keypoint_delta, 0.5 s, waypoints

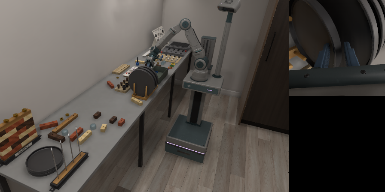R 49 776 1817, -31 66 -68, -26 -75 -60, 28. Base. Camera 980, 2 50 87, 100 -3 0

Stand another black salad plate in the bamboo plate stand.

R514475531491483483496477490 B500500500
